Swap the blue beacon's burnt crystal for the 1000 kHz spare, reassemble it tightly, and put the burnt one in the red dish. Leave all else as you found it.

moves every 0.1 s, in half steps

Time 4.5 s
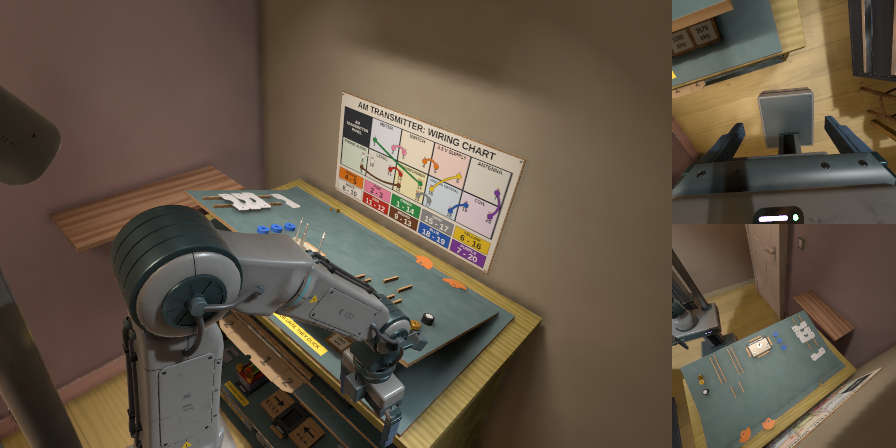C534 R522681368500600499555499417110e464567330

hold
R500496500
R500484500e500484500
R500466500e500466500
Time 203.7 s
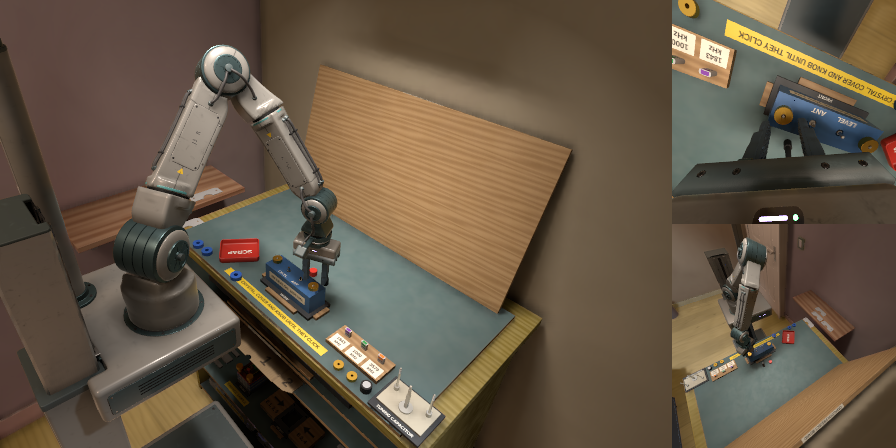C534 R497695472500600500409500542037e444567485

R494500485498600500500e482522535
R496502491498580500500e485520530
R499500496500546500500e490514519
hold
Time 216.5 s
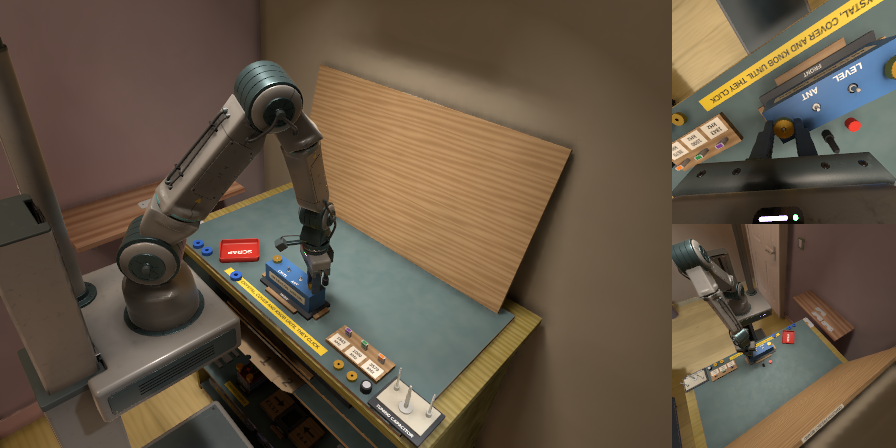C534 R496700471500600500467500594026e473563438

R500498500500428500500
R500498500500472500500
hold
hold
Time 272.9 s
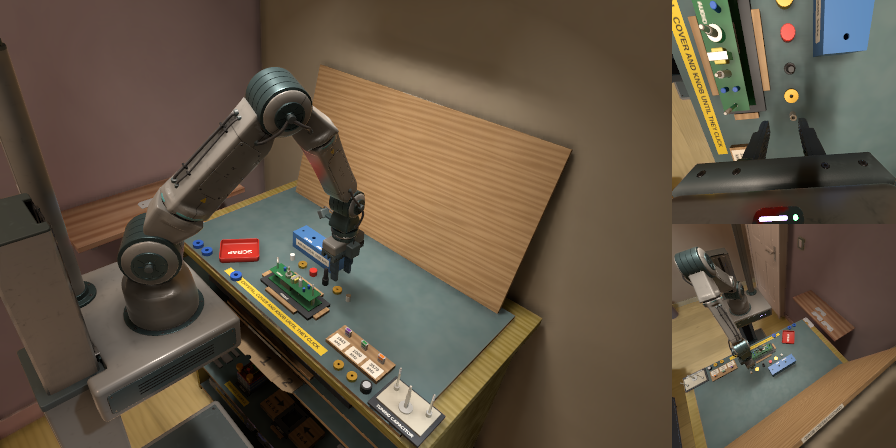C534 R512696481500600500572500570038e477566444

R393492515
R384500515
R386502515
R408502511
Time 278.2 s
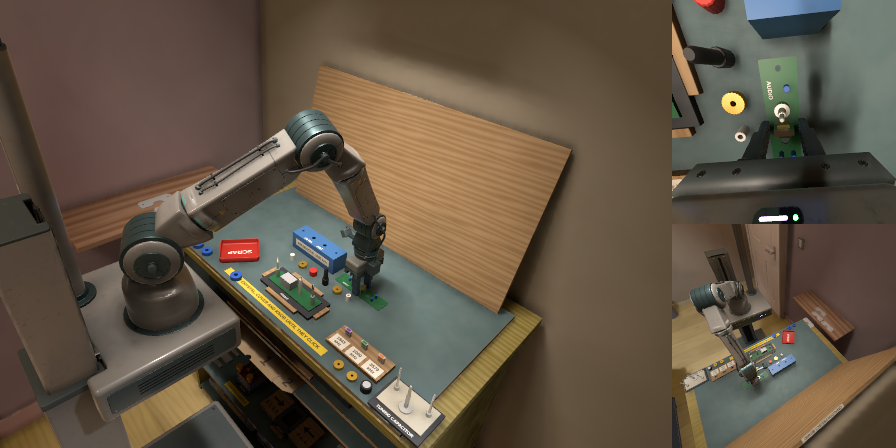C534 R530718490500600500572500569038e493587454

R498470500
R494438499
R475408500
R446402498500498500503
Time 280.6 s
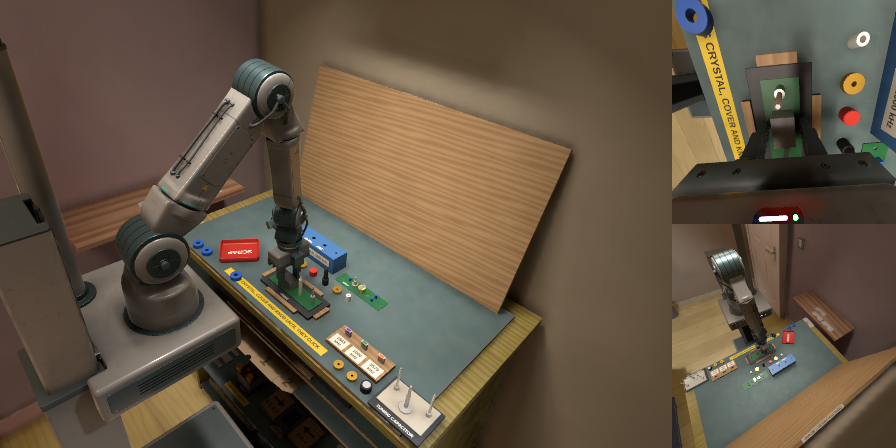C534 R478713489500600500572500570041e467569470

hold
R500498498500502500460
hold
hold
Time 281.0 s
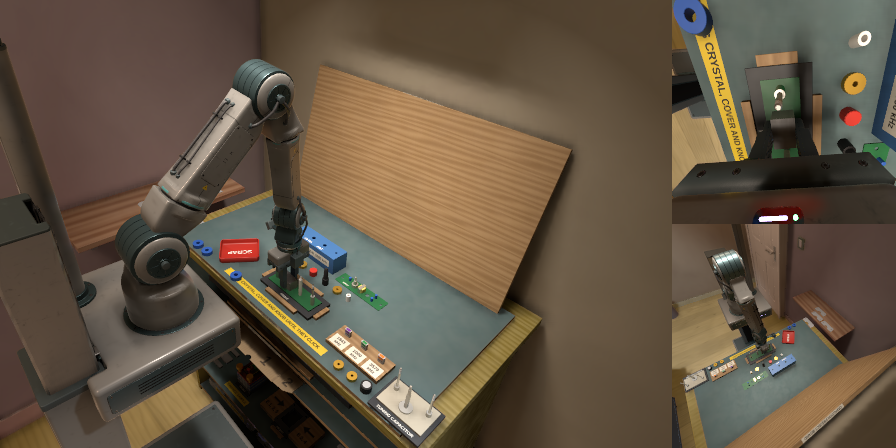C534 R478713489500600500572500570027e467569470

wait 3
R502496500
R502492500
R502488500
R500488500
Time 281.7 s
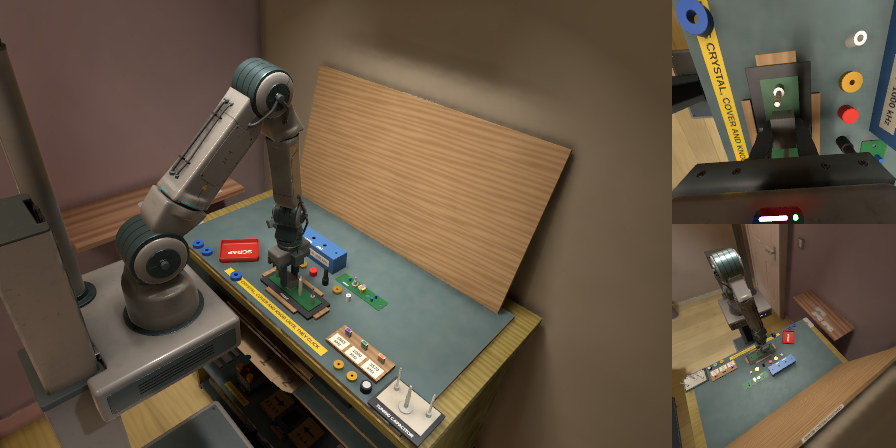C534 R479712489500600500572500569027e467568469

hold
hold
hold
R500470500
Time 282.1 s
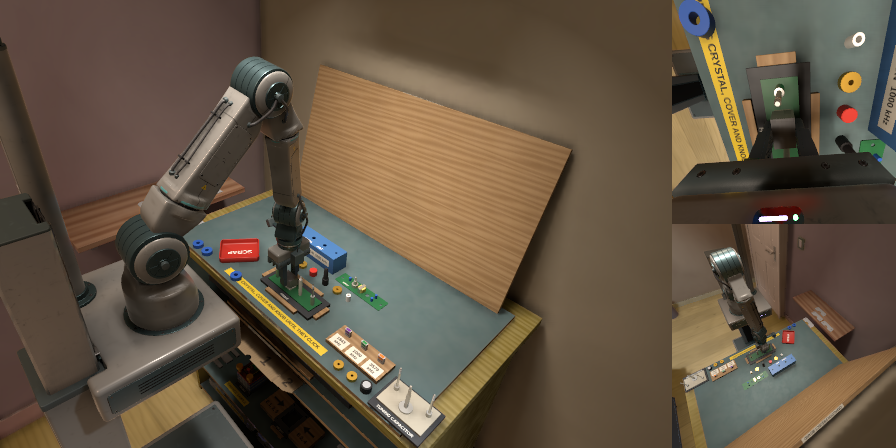C534 R478711489500600500572500569027e466567468

R500440500
R499416504
R496414517
R488440554
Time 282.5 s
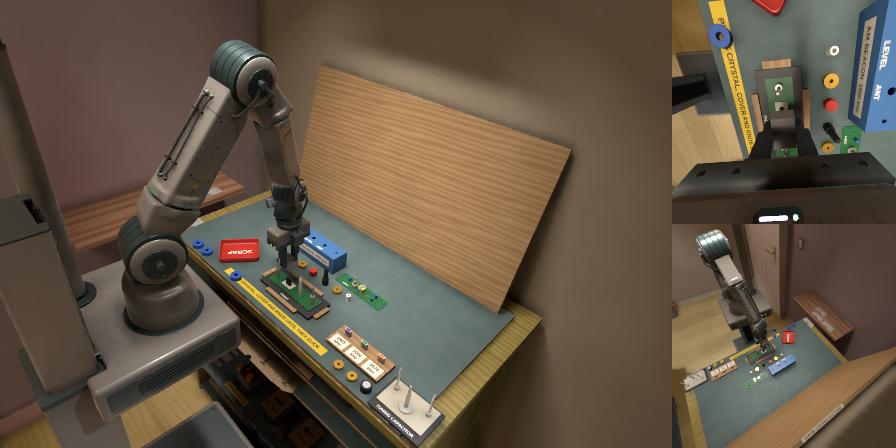C534 R478695492500600500572500569027e460558457

R479474587
R475500611
R473512619
R473542621
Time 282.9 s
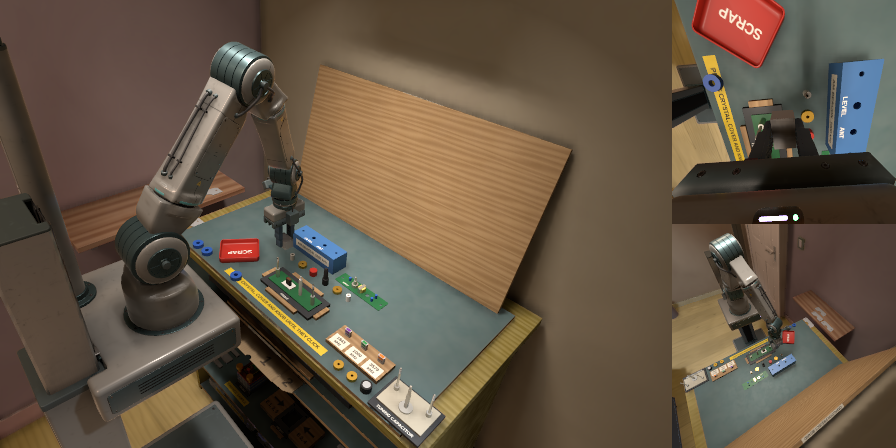C534 R473695514500600499572500569027e458561466

R476574617
R482598589
R489598556
R495574524
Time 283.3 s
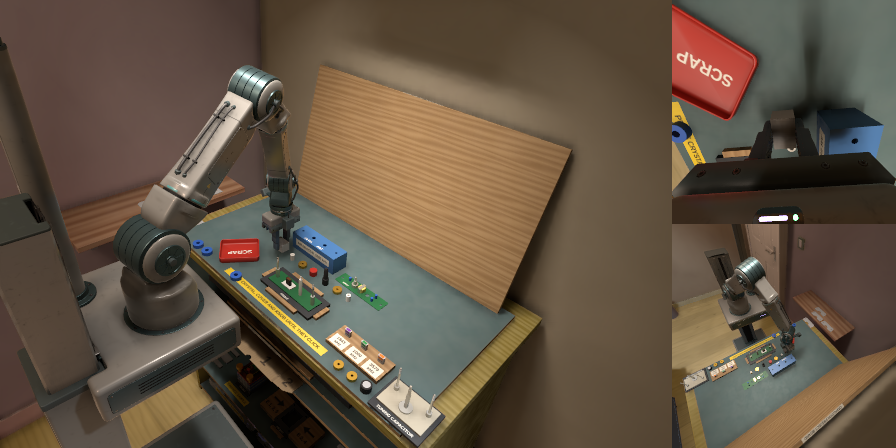C534 R469714531500600499572501569027e460577486

R500544508
R502518500
R500506498
hold
hold
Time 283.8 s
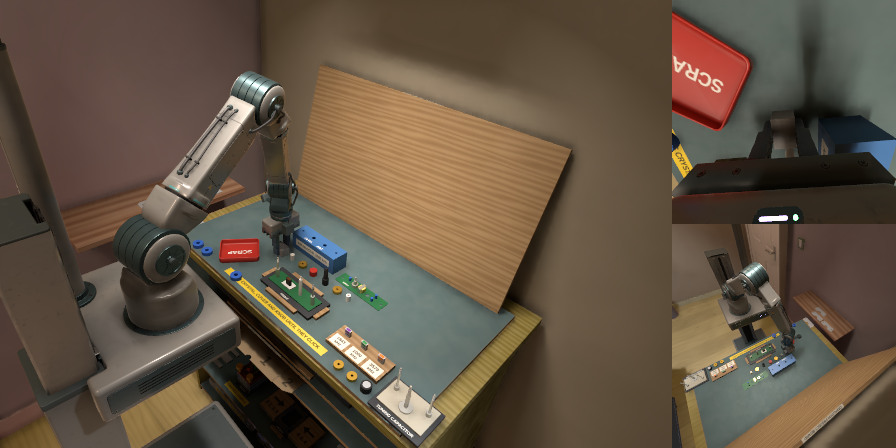C534 R470717531500600500572500569027e461581490

R500500500
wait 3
R500500500500500500514
hold
hold
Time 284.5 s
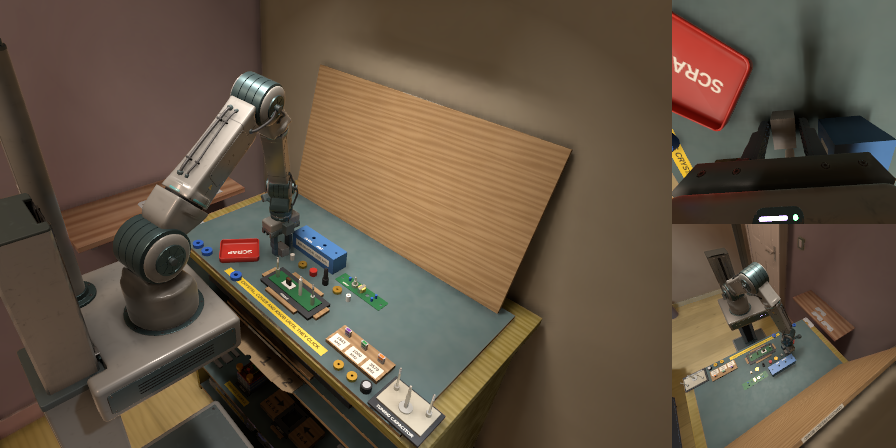C534 R470717531500600500572500569041e461581490

hold
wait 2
R500472498
R499442496
R501412494
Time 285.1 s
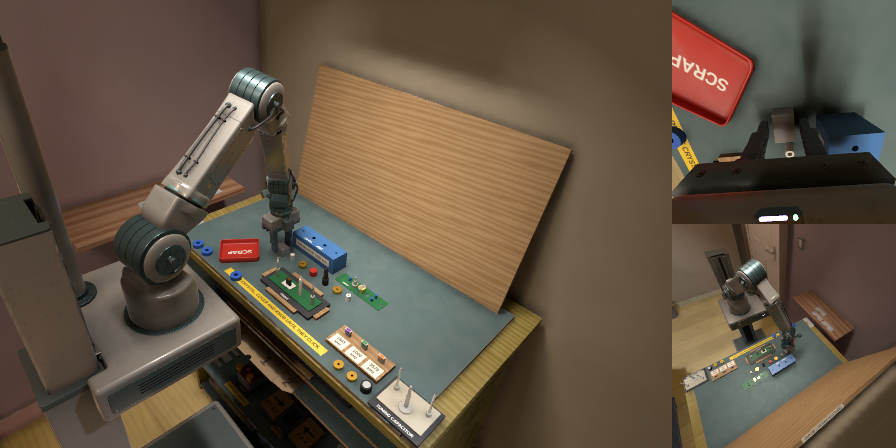C534 R470712531500600500572500569041e460577487

R503398485
R511400458
R517416422500498500481
R523454396
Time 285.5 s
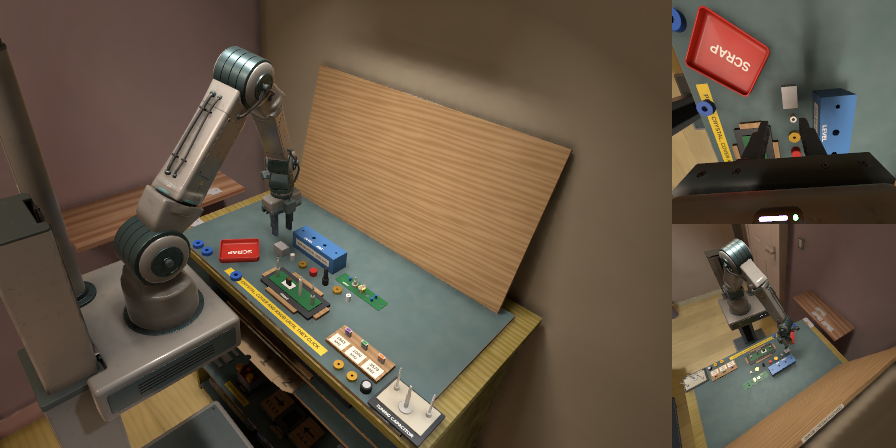C534 R471692523501600500572499570026e456563471

R526492385
R527540381
R528572382
R522580402
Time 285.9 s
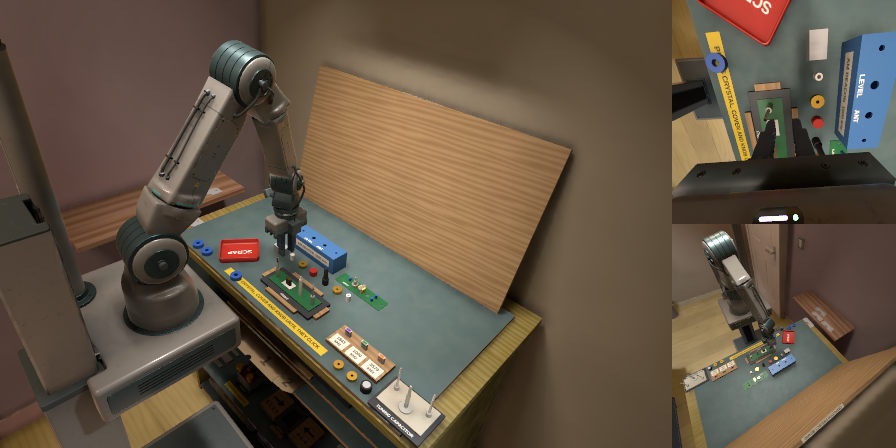C534 R477697499500600500572500570022e460560462

R514568431
R508540463
hold
hold
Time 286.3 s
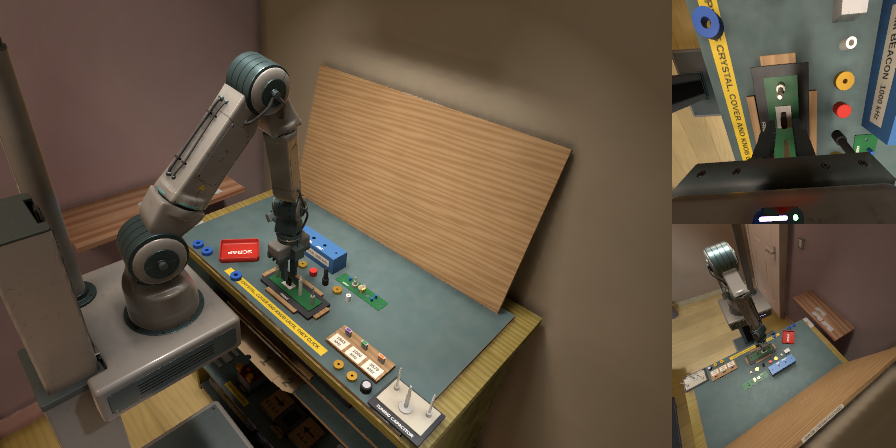C534 R478707489500600500572500570022e465564464

hold
hold
hold
R500500502
hold
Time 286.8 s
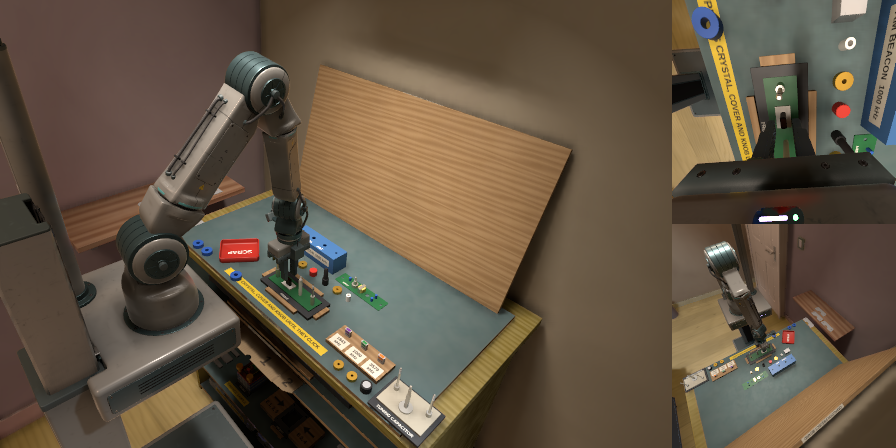C534 R478707490500600500572500570022e465564464

hold
hold
R500512500500502500500
R500524500
R500530500500502500500
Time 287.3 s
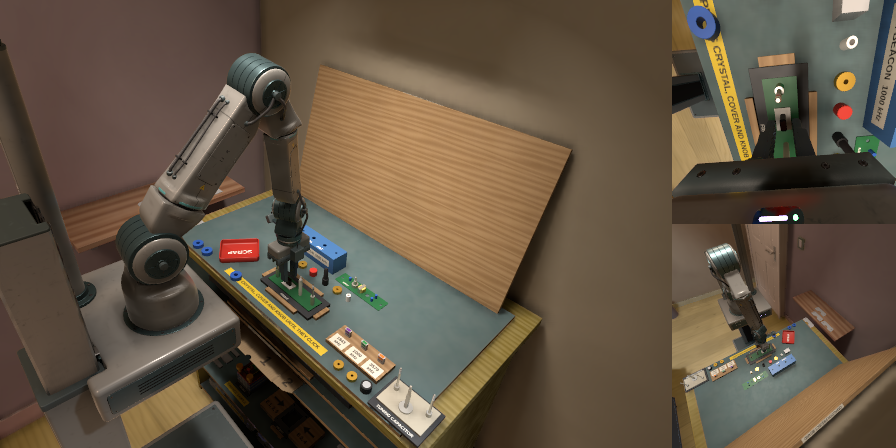C534 R478709490500600500572500569022e466566466

R501528498
hold
R500506498
R500500500
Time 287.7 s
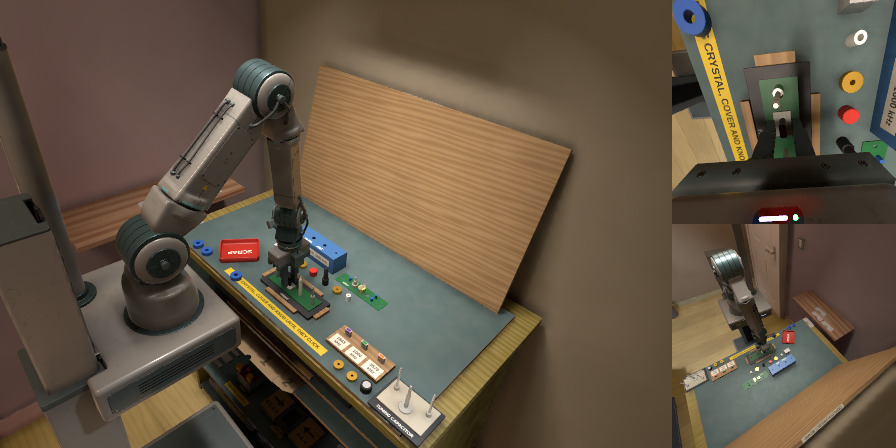C534 R479713489500600500573500569022e467568469

R500500500500500500478
hold
hold
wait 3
R500496502
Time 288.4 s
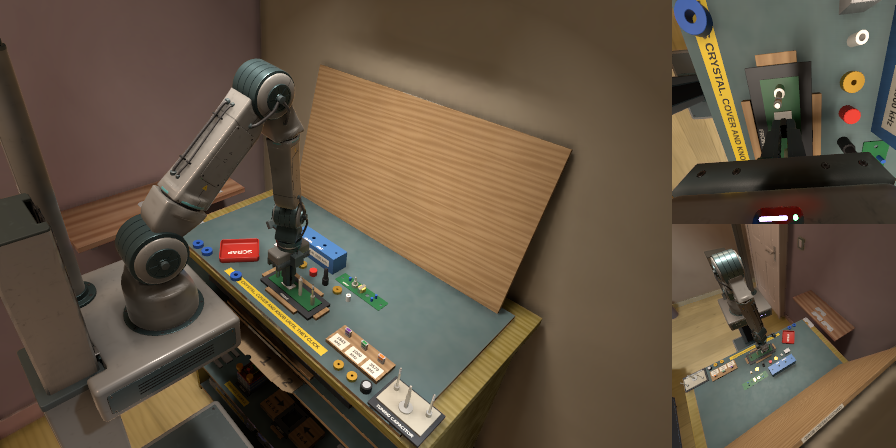C534 R478713489500600500573500569007e467569469

R500492502
R500488502
R500490502
hold
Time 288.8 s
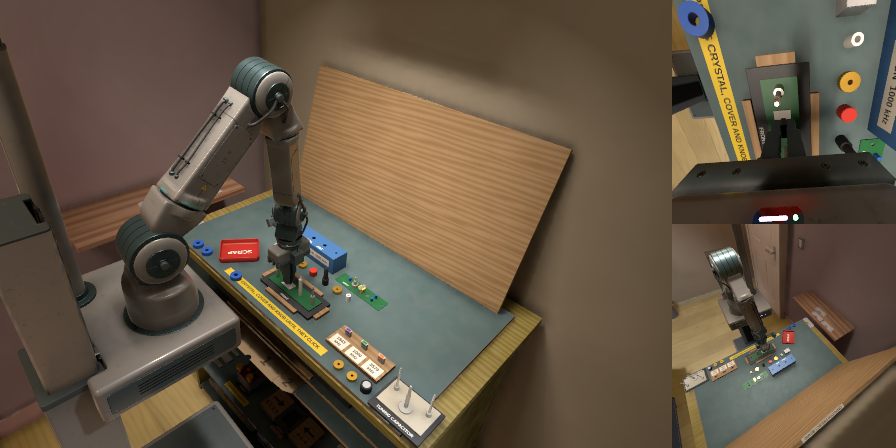C534 R479711490500600500573500569007e466567468

hold
R500500498
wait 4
R500500498
hold
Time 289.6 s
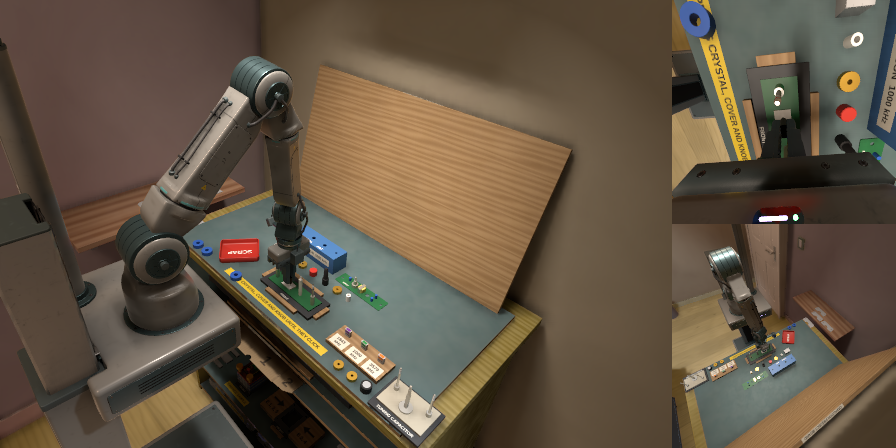C534 R478711489500600500573500569007e466567467

hold
hold
R500468500
R497434503
R478410520
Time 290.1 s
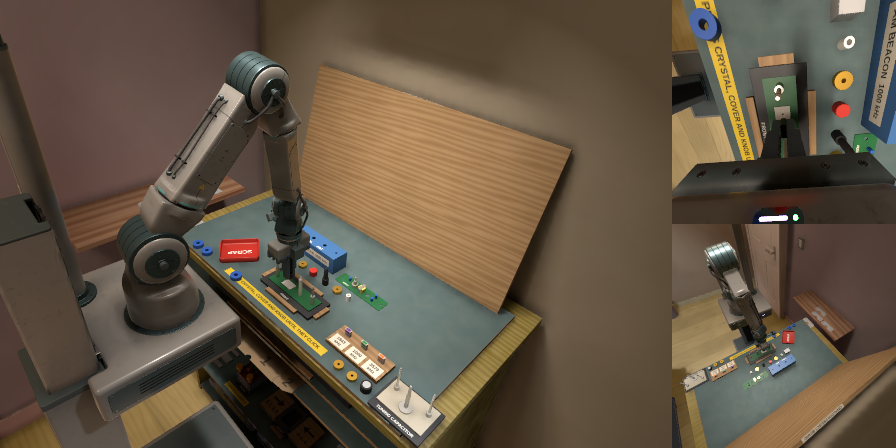C534 R478704490500600500573500569007e464563462

R452412540
R425442565
R408478579
R401498587
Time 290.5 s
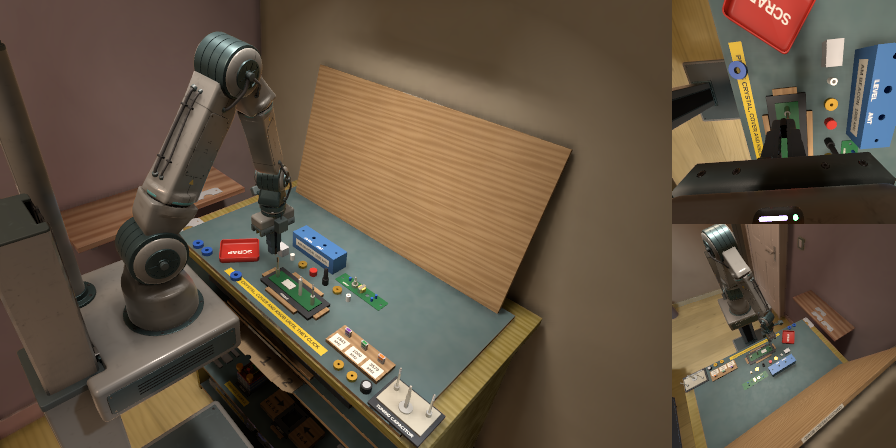C534 R465692501501600500573500569007e452556461

R400500589
R399500587500500502500
R403506585
R417534573
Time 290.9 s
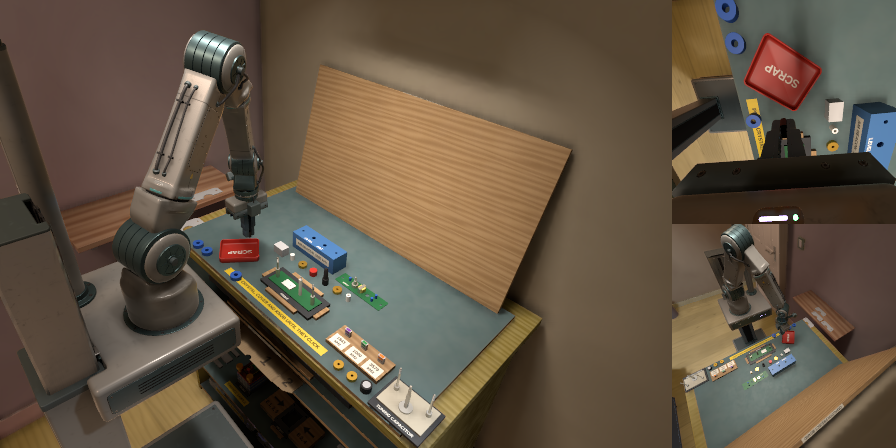C534 R445693519500600500573500569007e443558473

R435564556
R465576533
R490570511
R502542500
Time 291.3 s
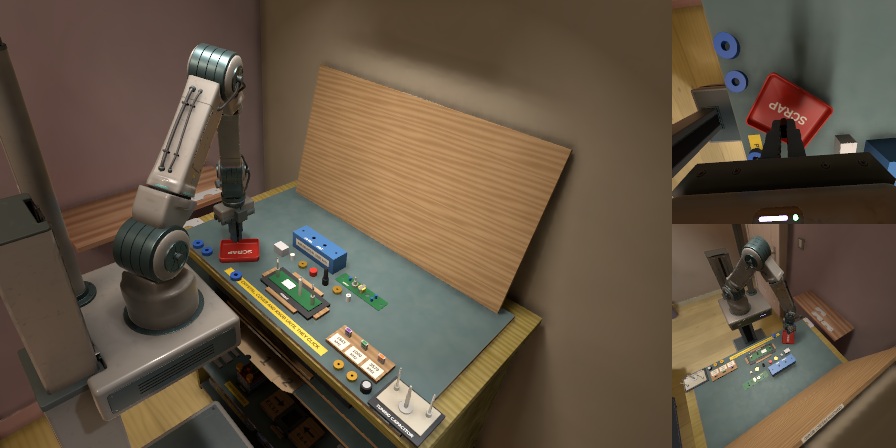C534 R436706527500600499573500569007e440568488

R501516498
hold
hold
R500508500
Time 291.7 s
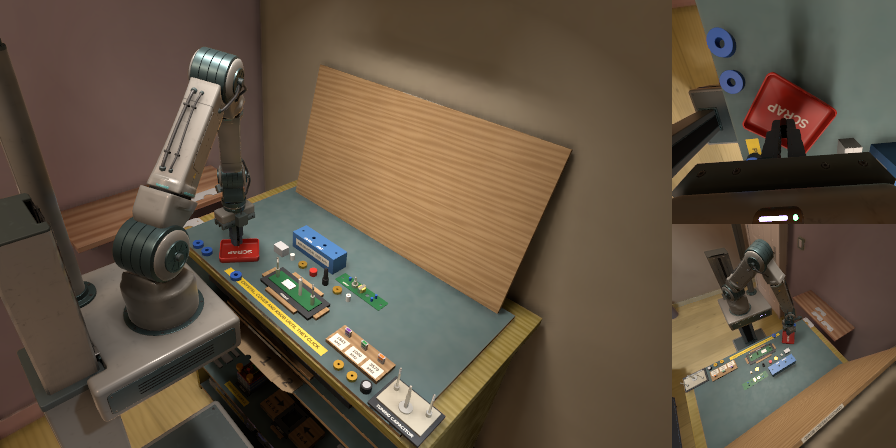C534 R436708527500600500573500569007e440569490

R500516500
R500522500
R500520500
R500520500
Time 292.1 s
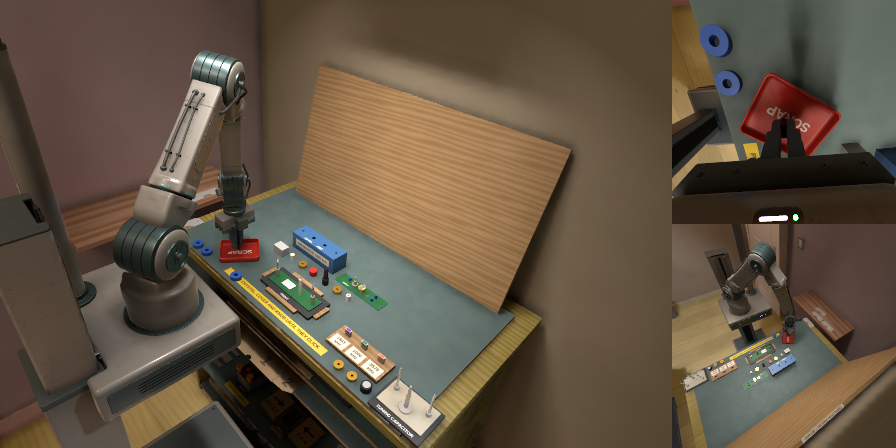C534 R436712527500600500573500569007e440572493

R500518500
R500512500
hold
hold
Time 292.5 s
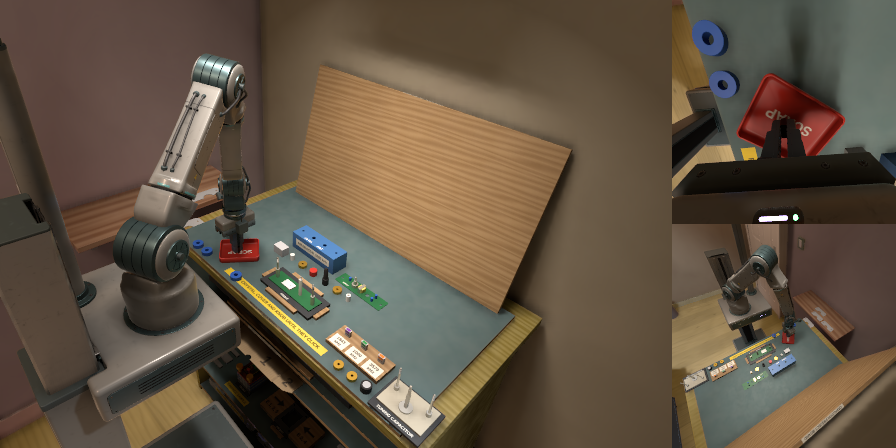C534 R436715527500600500573500569007e439574494

R500500500500500500515
hold
hold
hold
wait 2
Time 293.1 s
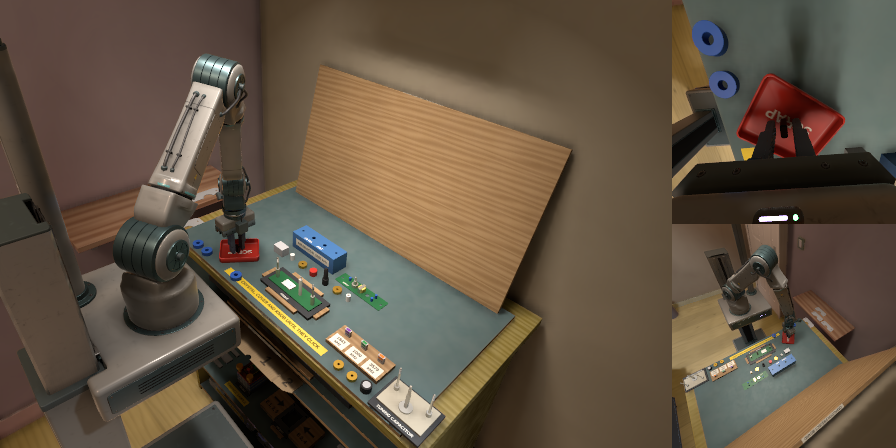C534 R436715527500600500573500569022e439574494

R500468500
R501434498
R508406492
R518404479
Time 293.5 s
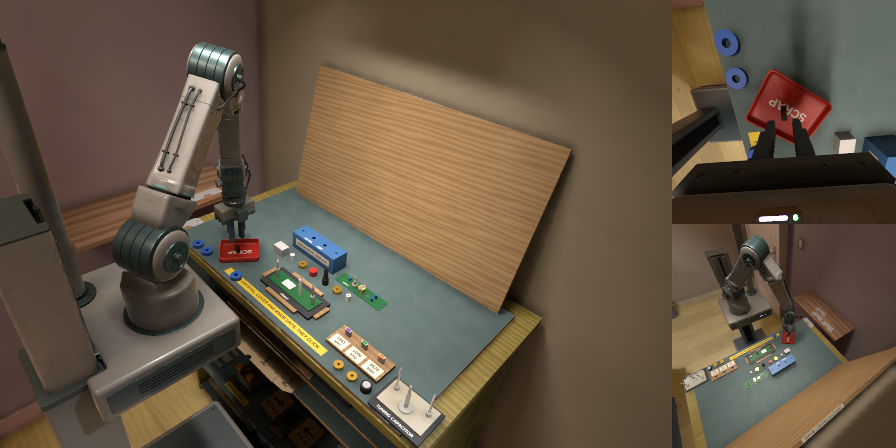C534 R437701526500600500573500569022e440566486

R545434455
R574472429
R592496412
R597500407
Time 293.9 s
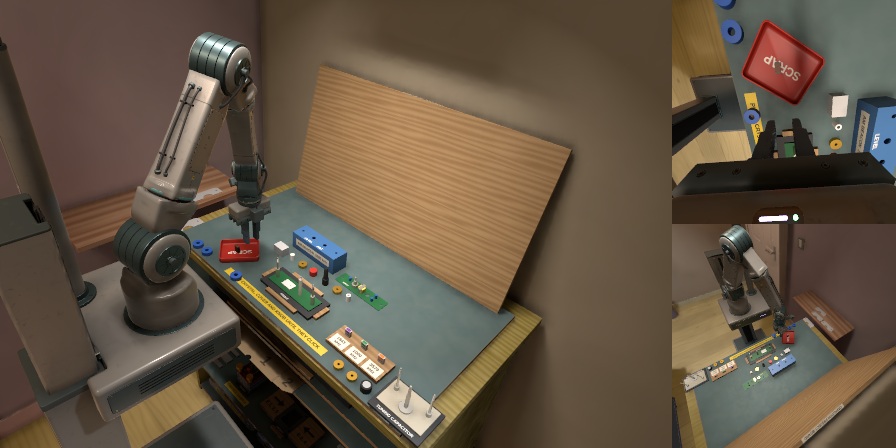C534 R452695511500600500573500569022e446558471

R595500406
R595500406
R597500407500498498500
R597500407
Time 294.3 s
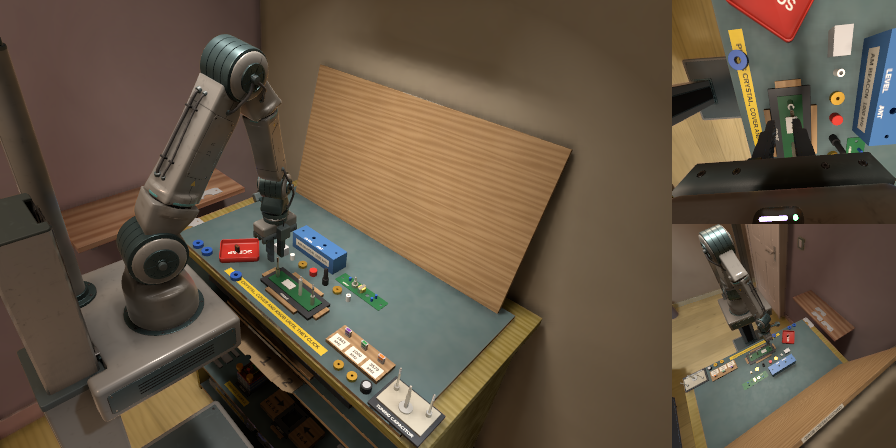C534 R471695492500600500572500569022e455556458

R595500408
R595500406
R595500406
R597500405
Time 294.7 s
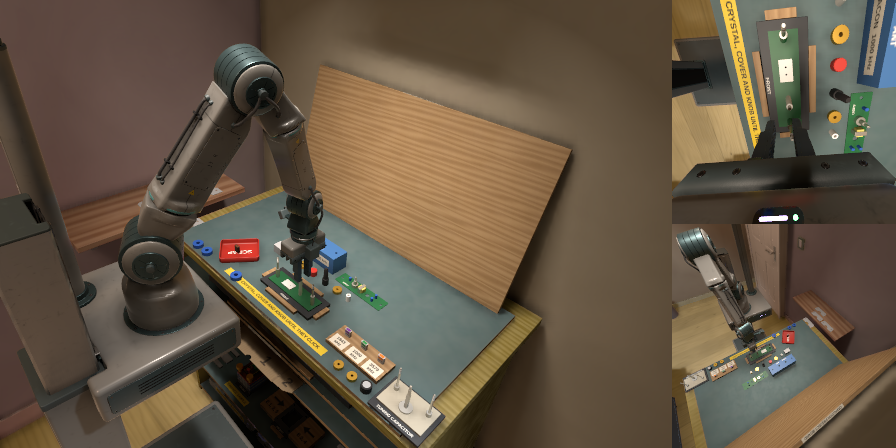C534 R491695473500600501572500570022e464557444

R597498407
R595498408
R593500408498498500500
R595504406
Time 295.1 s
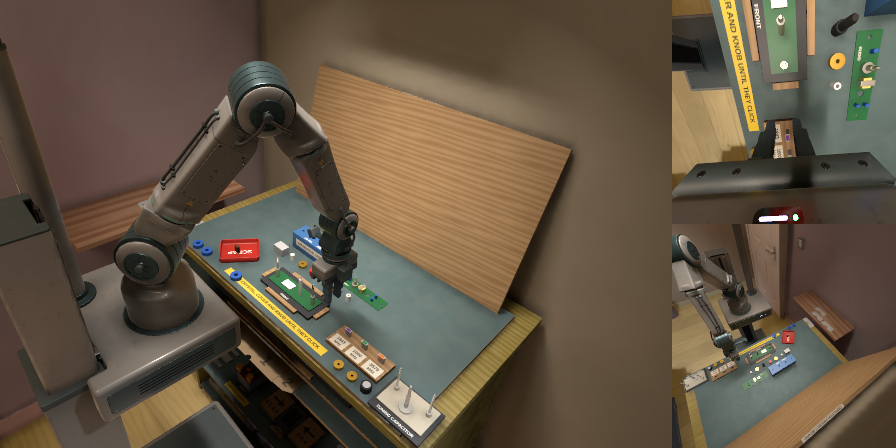C534 R510695454499600500571500570022e471560429

R595520408
R592542411
R577560424
R558564443
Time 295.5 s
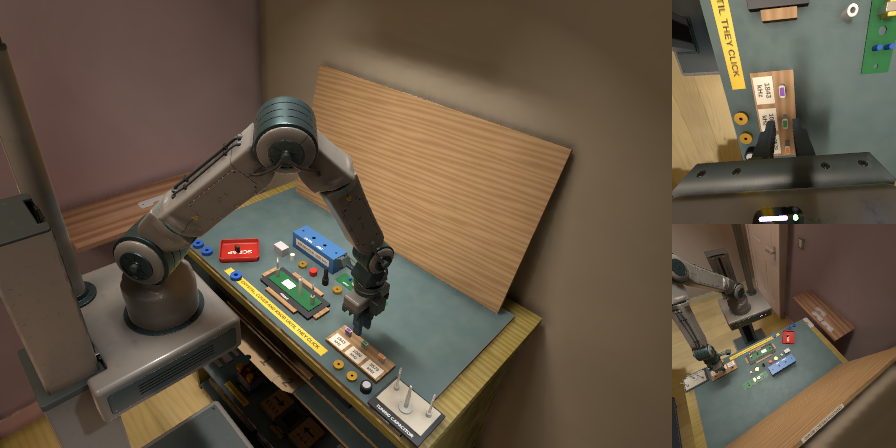C534 R527704437499600500571501570022e482570417

R530542470
R510516489
hold
hold
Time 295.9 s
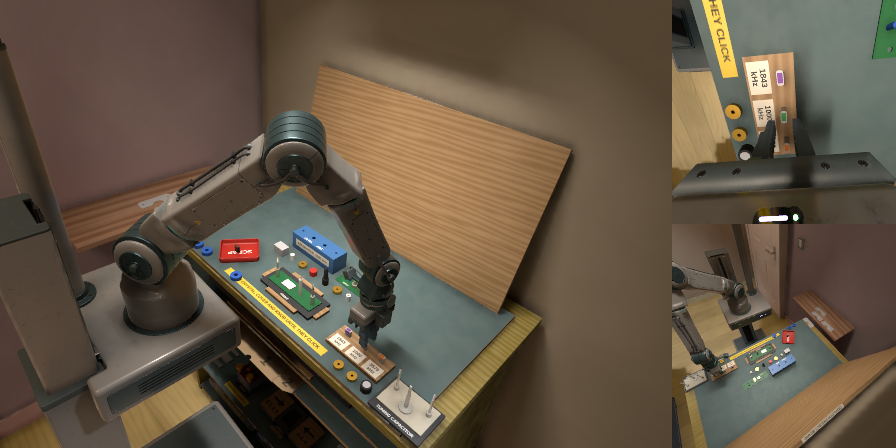C534 R530708434500600500571500570022e486575415

R500500502
hold
hold
R500500502
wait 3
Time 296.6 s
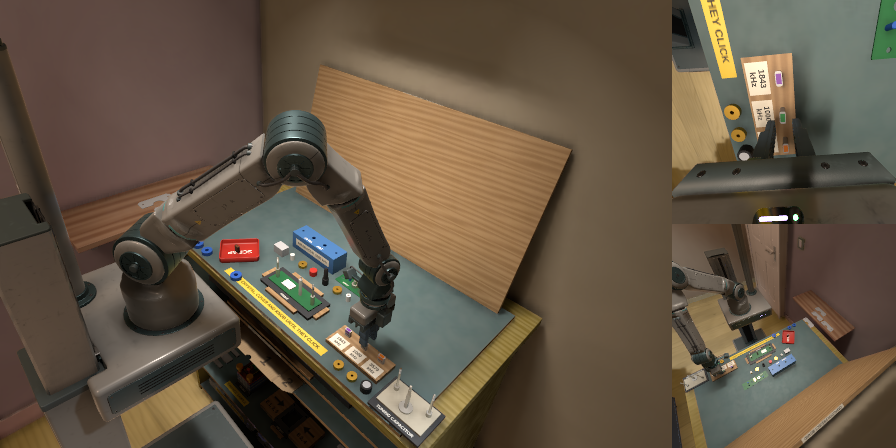C534 R530708435500600500571500570022e486575415

R495500505500504500500
R490500509500508500500
hold
hold
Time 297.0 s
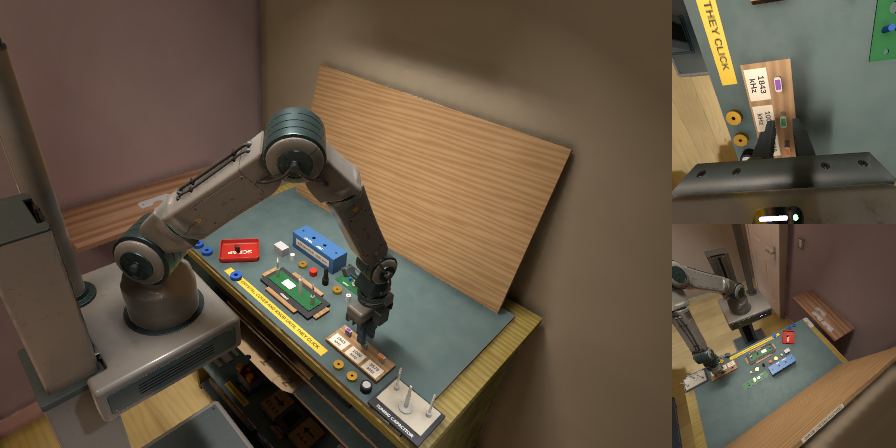C534 R529708436500600500574500568022e486574417

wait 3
R498500500
hold
hold
R500500498
hold
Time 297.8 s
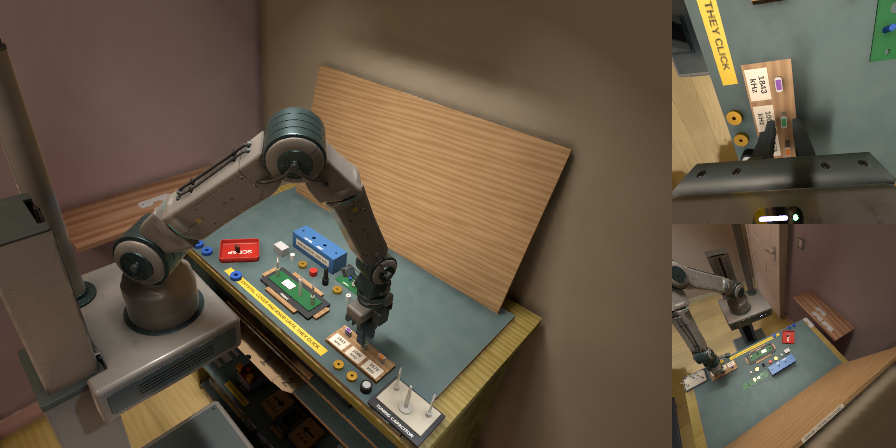C534 R529708436500600500574500568022e486574417

hold
R500512500500502500500
R500526502
R500532502
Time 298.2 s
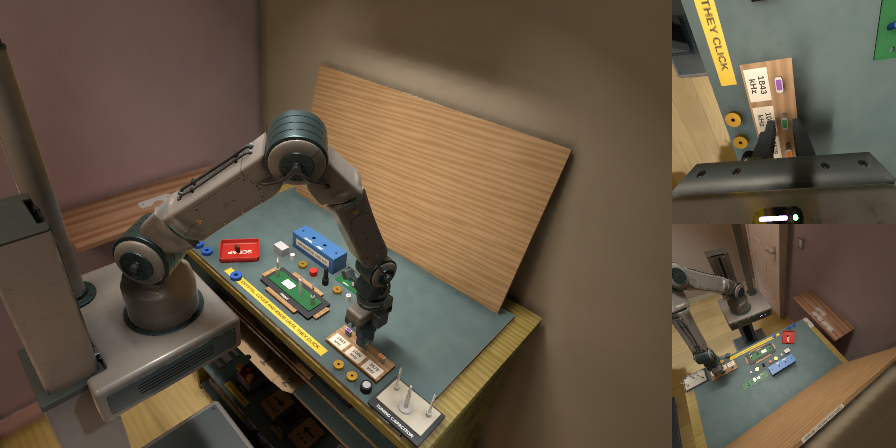C534 R528710435500600500574500567022e487575417

R500528500
R500516500
R500506500
hold
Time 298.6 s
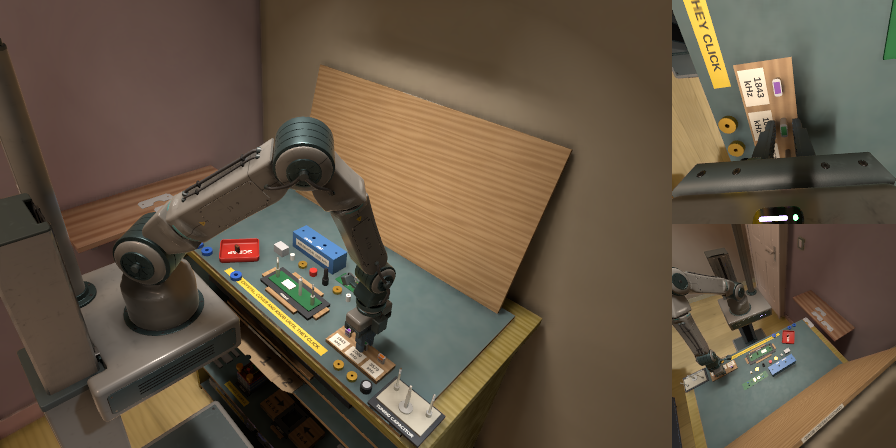C534 R529714436500600500574500567022e490578418

R500500500500500500478
hold
hold
hold
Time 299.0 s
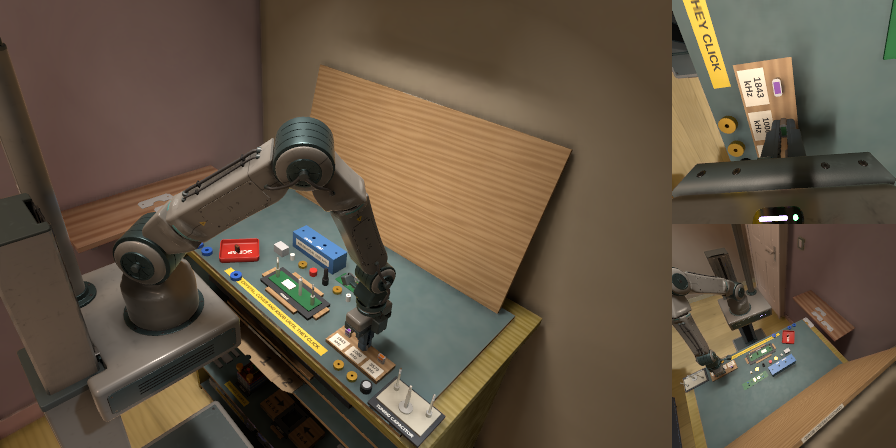C534 R529714436500600500574500567007e490578418

hold
hold
R500488500
R498472500
R498442500
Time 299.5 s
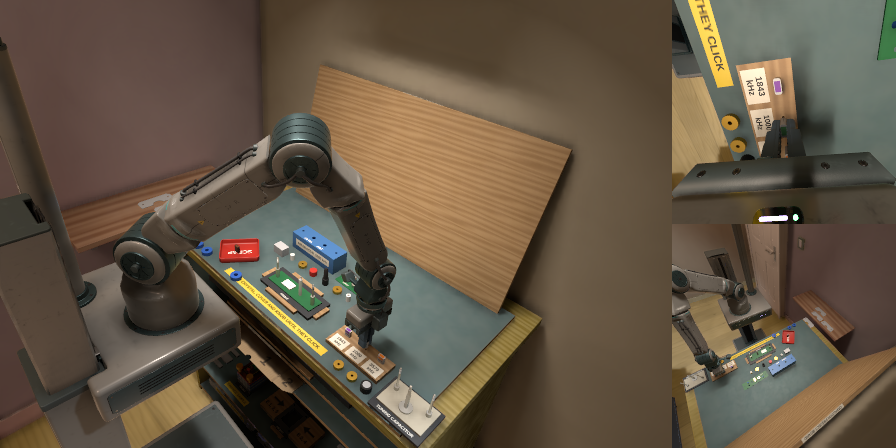C534 R528710436500600500574500567007e488576418

R491414506
R472398529
R447404556
R428438579
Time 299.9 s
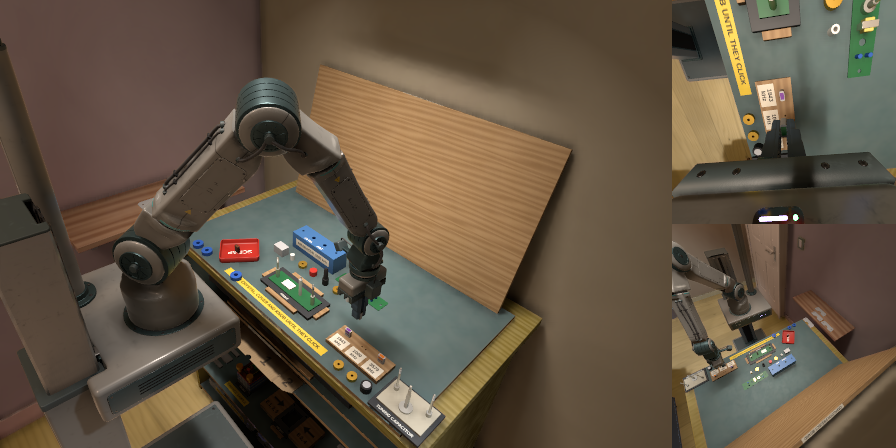C534 R522691443500600500574500567007e475564419

R416474590500498500500
R413496592
R413500592
R413500592502498501500
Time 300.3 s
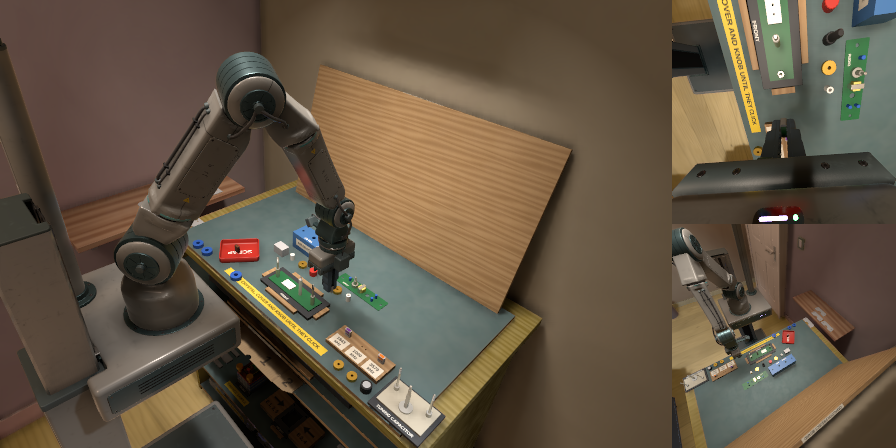C534 R504690462501600499574500568007e467557430

R413502592502496501500
R413506592
R412518591500498500500
R422550586500498500500
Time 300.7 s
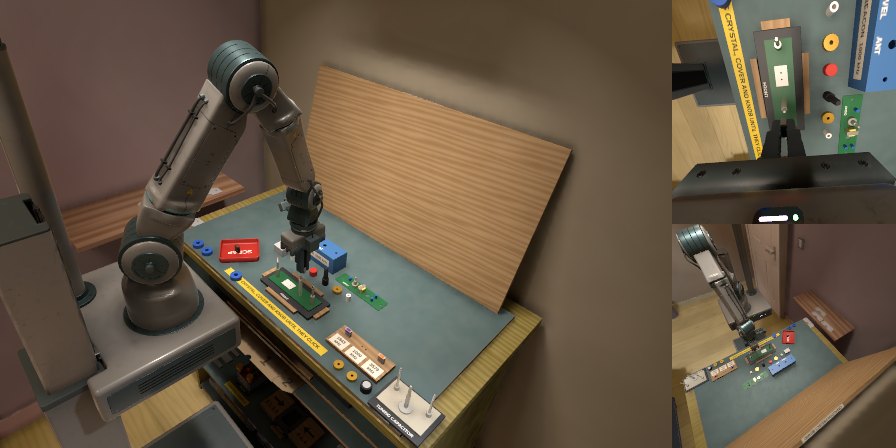C534 R486692481501600500572500569007e462556443

R432582576
R456592549
R480578521
R495546503
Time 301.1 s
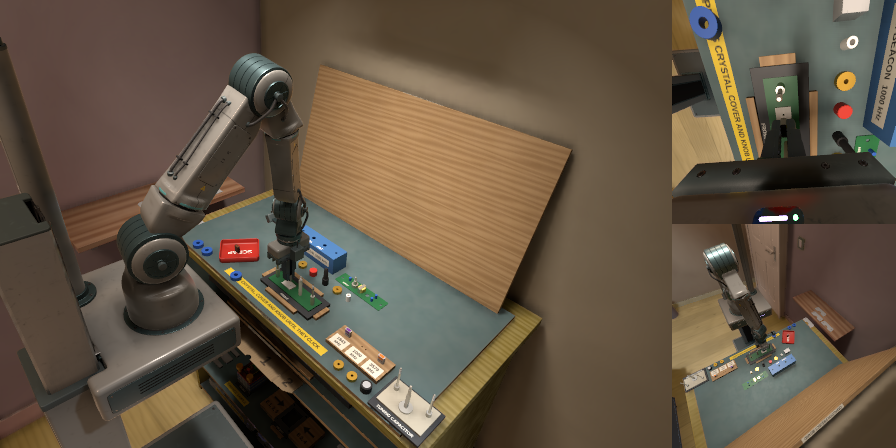C534 R478709489500600500572500569007e466565463

hold
hold
R500498500
hold
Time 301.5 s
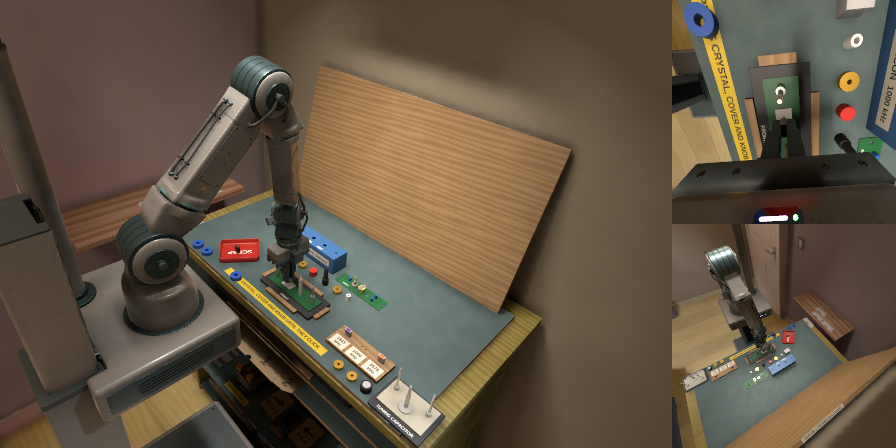C534 R478710489500600500572500569007e467566465

R502500501500498500500
R500502500
R500506500
R500508500
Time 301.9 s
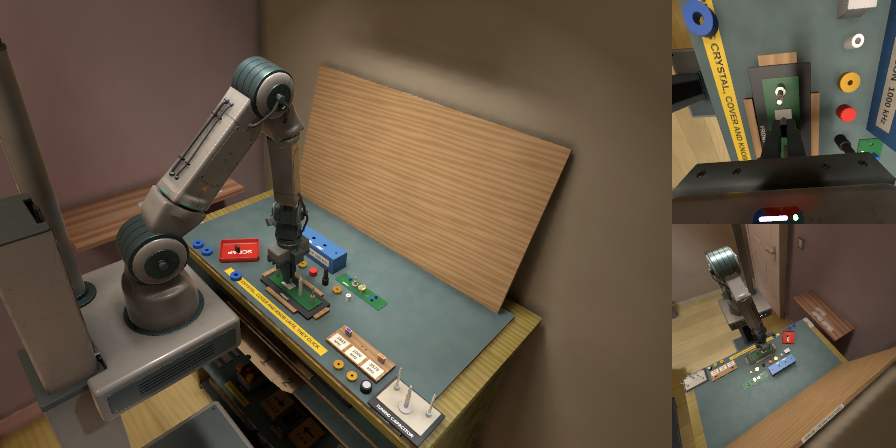C534 R478710489500600500571500570007e467567466

R500510500
R500510500
hold
hold
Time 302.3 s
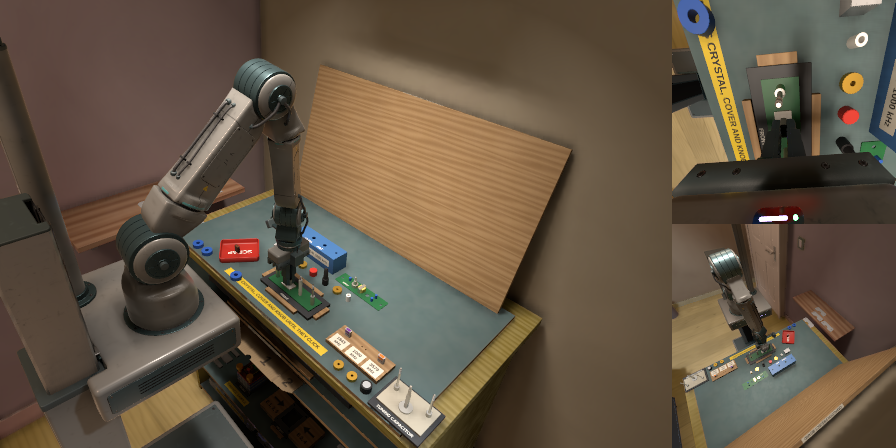C534 R478712489500600500571500570007e468568467

R500500500
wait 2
R500504500
R500508500
R500512500
R500516500
